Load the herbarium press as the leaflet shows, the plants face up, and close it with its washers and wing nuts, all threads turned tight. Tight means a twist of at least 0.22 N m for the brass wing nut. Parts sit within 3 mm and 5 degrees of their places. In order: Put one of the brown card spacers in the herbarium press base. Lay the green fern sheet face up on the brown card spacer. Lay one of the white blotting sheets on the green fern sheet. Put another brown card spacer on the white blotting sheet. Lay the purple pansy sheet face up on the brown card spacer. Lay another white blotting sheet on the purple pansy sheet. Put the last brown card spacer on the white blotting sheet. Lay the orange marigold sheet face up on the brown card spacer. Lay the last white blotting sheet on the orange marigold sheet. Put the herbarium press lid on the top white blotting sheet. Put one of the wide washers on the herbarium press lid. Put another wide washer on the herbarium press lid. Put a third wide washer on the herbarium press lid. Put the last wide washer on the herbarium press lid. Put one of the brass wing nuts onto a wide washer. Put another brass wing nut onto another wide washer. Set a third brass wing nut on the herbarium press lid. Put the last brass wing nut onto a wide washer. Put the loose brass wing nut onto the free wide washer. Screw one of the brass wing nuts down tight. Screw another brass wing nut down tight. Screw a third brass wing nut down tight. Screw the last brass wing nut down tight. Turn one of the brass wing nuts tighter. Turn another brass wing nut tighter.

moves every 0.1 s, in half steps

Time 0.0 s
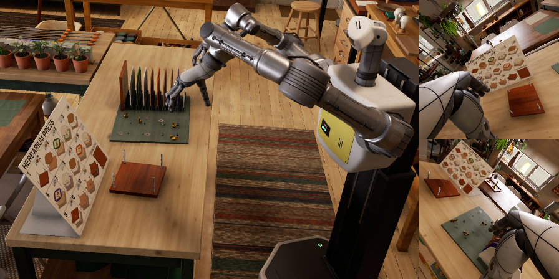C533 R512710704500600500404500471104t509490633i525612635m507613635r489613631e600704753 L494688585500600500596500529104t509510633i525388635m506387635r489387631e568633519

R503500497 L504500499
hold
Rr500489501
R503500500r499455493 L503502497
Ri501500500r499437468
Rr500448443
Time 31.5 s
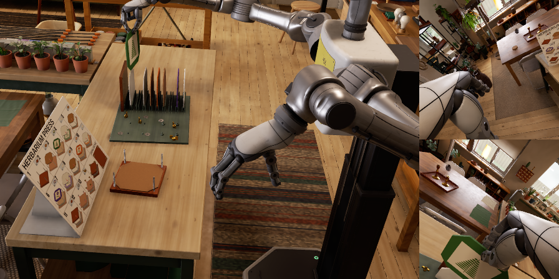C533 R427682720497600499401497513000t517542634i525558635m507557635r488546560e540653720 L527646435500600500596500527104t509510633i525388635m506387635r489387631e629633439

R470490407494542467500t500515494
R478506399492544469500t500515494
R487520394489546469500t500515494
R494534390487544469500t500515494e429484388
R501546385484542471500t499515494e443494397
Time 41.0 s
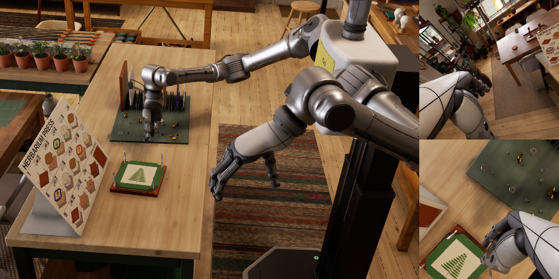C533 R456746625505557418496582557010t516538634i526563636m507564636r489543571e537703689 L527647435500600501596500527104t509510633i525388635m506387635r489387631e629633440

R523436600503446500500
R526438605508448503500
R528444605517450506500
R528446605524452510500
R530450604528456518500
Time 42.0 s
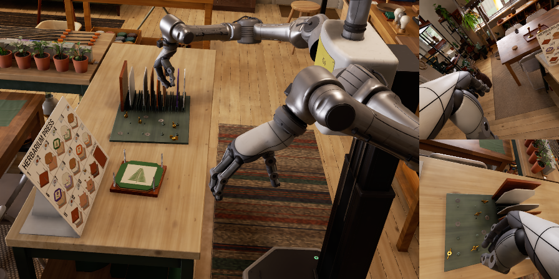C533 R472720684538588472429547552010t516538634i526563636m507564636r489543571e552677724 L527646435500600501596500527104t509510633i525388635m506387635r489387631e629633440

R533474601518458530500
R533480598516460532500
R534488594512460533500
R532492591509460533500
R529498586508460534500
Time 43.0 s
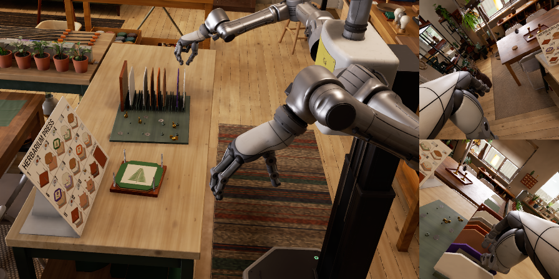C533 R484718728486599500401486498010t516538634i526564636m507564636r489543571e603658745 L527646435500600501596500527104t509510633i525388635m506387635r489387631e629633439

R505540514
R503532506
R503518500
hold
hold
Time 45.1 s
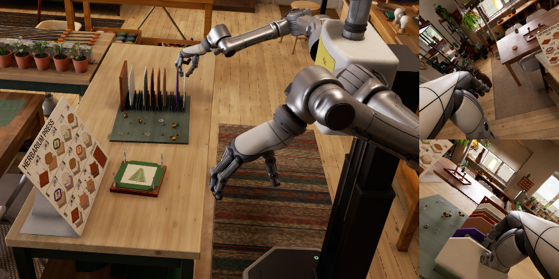C533 R484733730480598499402480498007t517539635i526562636m507562636r489543571e605672742 L527646435500600500596500527104t509510633i525388635m506387635r489387631e629633439

Rt501505500i500494500m500494499
Rt501506500i500494500m500494500
Rt501505498i499498499m500498499
R503502500t501512496i498496498m500496497r500500498
R503504500t502518493i498493496m499493495r500500497
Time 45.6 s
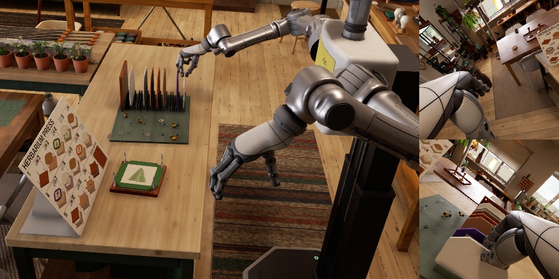C533 R484733730480598499402480498000t517542635i525558636m507558635r489543570e605672742 L527646435500600500596500527104t509510633i525388635m506387635r489387631e629633439

Rt502518493
R501500501t502517494i498491497m499491496r500500497
R500494500t501517494i498491497r500500497
R501478499t501517494r500501497
R503456500t501517494r500501497
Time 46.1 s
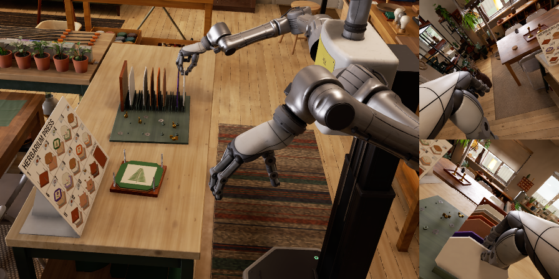C533 R484729730480598499402480498000t517543634i526558636m506558635r489544565e605671743 L527646435500600500596500527104t509510633i525388635m506387635r489387631e629633439

R503432500t501517494r500501497
R501408499t501517494r500501497
R501392499t501517493m500492496r500501497
R504382502t501518493r500501498
R502384490t501518493r500501499e493366493
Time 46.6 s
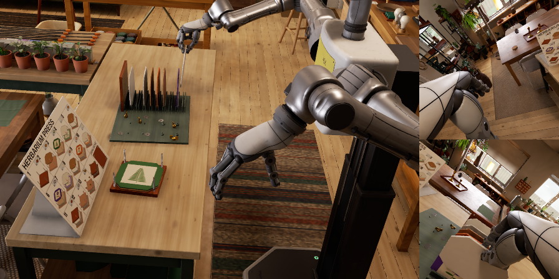C533 R484702731480598499402480498000t517542634i526558636m507557635r489546561e606646745 L527646435500600500596500527104t509510633i525388635m506387635r489387631e629633439

R499396470t501517493e495392489
R494424448t501517493e486430488
R489460422t501517493e475470494
R485482409t501517494e463526502
R481490408499502493500t501517494e447584509
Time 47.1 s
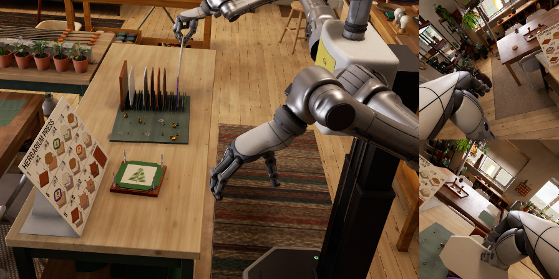C533 R482687714480598500402480498000t517542634i526558636m507557635r489546560e600634744 L527646435500600500596500527104t509510633i525388635m506387635r489387631e629633439

R481492410499502484500t501517494m500493497e422608502
R479492415498504477500t501518494e397586488
R479494423498512466500t501518494e378556473
R478494433497520456500t501517493e365532460
R480494442494524453500t500517493e367514450
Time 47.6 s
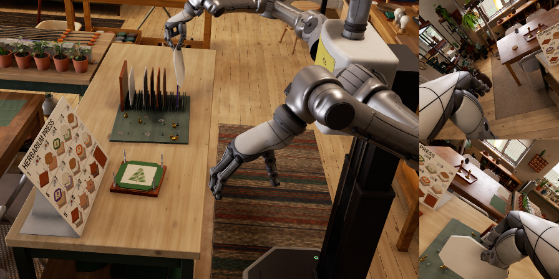C533 R476686691511599497401512511000t517542634i526558636m507557636r489546560e572655739 L527646435500600500596500527104t509510633i525388635m506387635r489387631e629633439

R483494447493528452500t500517493m499492496
R484496452491530453500t500517494
R483500453488530456500t500517493e404480442
R483504456486530456500t500517493e421456449
R484504457483532459500t501517493e433448453
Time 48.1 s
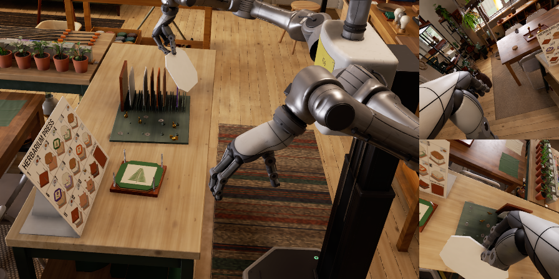C533 R472685676550584478423554532000t517542634i526558636m508557635r489546560e545651724 L527646435500600500596500527104t509510633i525388635m506387635r489387631e629633439

R486506456481532460500t500517494e445450456 Le493496498
R486508456477532461500t500517494e450460456 Le493498498
R484510457474532464500t501517494e453486456
R484514454474534467500t501518494m499493497
R486518447475538471500t501518494
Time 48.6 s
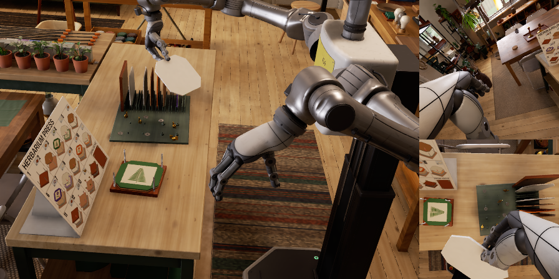C533 R468686661562554444459584535000t517542634i526557636m507557635r489546560e533645713 L527647435500600500596500527104t509510633i525388635m506387635r489387631e629633439

R487520440478544477500t501518494
R485524432483550485500t501518493
R486530428489554491500t501518493m499493496
R486536425494556497500t501517493
R486542425499556501500t501517493
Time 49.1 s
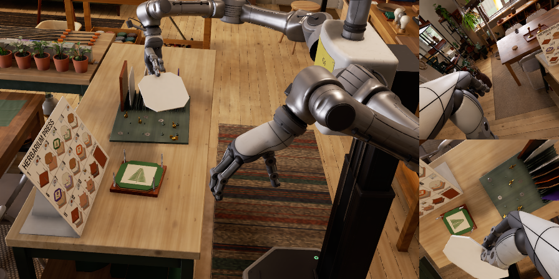C533 R462694640532541414487591539000t517542634i526557635m507557635r489546560e532653712 L527646435500600500596500527104t509510633i525388635m506387635r489387631e629633439

R488550426499556501500t501517494
R486564428499556501500t501518494e503542497
R483580425500550503500t501518494
R483592427500538503500t501518493
R483598439499522501500t501518493
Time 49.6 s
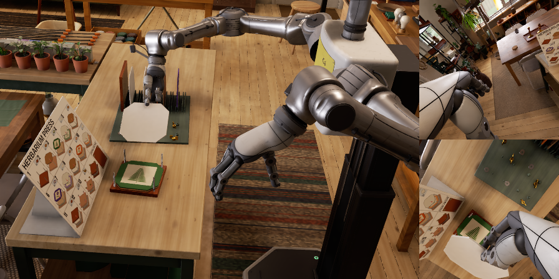C533 R456714619494541409504591541000t517542635i526557636m507557635r489546560e531664709 L527646435500600500596500527104t509510633i525388635m506387635r489387631e629633439

R484598452499510501500t501518493
R488588467t500518493m499493497
R493580479503502503500t500518493
R497574489t500518493
R499566496504500502500t500517494
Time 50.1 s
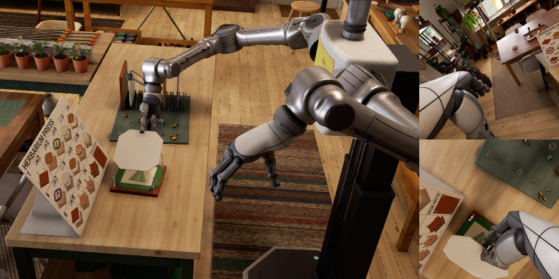C533 R453736611491541409505591541000t517542635i526557636m507557635r489546560e528678700 L527647435500600500596500527104t509510633i525388635m506387635r489387631e629633439

R501552499504500502500t500517494
R501536501t500518493
R503518503501500501500t500518493
Rt500518493
Rt500518493
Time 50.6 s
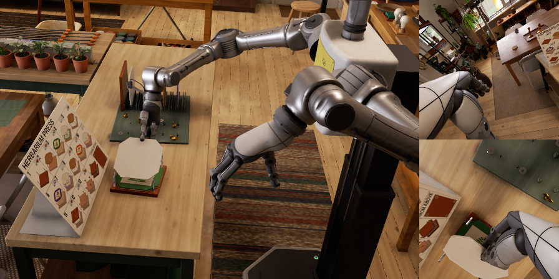C533 R453743611491543410504590543000t517542635i526557636m507557635r489546560e529682697 L527647435500600500596500527104t509510633i525388635m506387635r489387631e629633439

Rt500518493
R501504501t500518493
R503516503503500500500t500518493i498492497
R504530504504500499500t500518493
R503542506507500499500t500518493e493506484
R501552504508500500500t500517493e492508480
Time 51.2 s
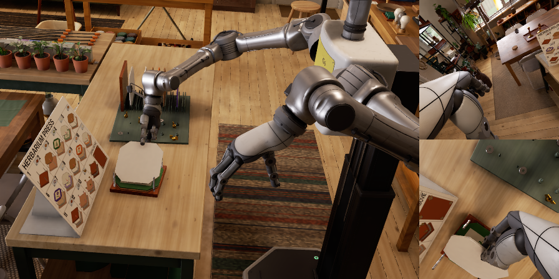C533 R453749612491546412505589546000t517542635i525558636m507557635r489546560e528683695 L527646435500600500596500527104t509510633i525388635m506387635r489387631e629633439

R501552504511500500500t500517493
R503550503513500499500t500517494m499493497
R504544502513500499500t500517494
R503538503510500499500t500517494
R501526504507500499500t500516494i498491496m499492496
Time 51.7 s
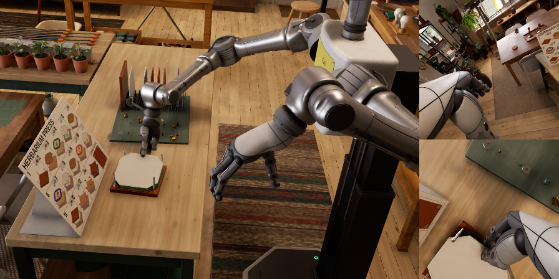C533 R453761613492555417505584554000t517543634i526558636m507558636r489546560e527687689 L527647435500600500596500527104t509510633i525388635m506387635r489387631e629633439

R503514506t500516494
Rt500516494
Rt500516494
Rt499516494m500491495
Rt499516494
R501500504t499510497i499494498m500494497
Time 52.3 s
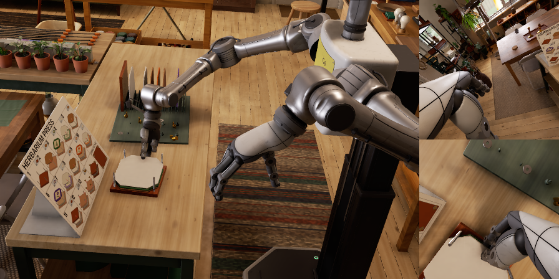C533 R453763613492556418505583556000t517543634i526559636m507559636r489546560e527687689 L527647435500600500596500527104t509510633i525388635m506387635r489387631e629633439

R503500506t500502499i500498499m499499499
R503500509t500499500i500501500m499500500
R504502513m499500500
R504504516t500500499i499501500m500501500
R504506518501502501500t500500499
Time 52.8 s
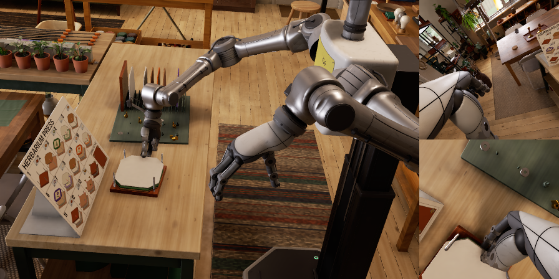C533 R453764616492557418505582556004t517541634i526561636m506561637r489546560e527687690 L527647435500600501596500527104t509510633i525388635m506387635r489387631e629633439

R504506516t500498500i500503500m500504500
R504506510i500503500
R503504503m500503499r500498505
R502502496m500500499r500499506
R500500492r500499506
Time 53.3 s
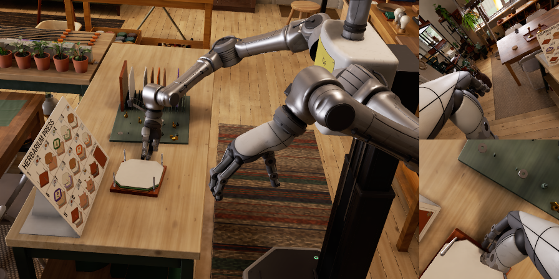C533 R453764617491557418506582557009t517539634i525564636m506564636r489545565e528688691 L527647435500600500596500527104t509510633i525388635m506387635r489387631e629633439

R500500489i500499500r500499506
R502500487
R502500493
R503498500
R503490509
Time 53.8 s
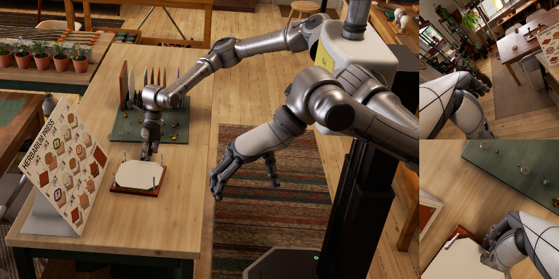C533 R453764614491557418506582557009t517539634i525563636m506564636r489544570e527688690 L527647435500600501596500527104t509510633i525388635m506387635r489387631e629633439

R502478514r500500501
R502462514
R503452511
R503454509e493466515
R504468504e493472510
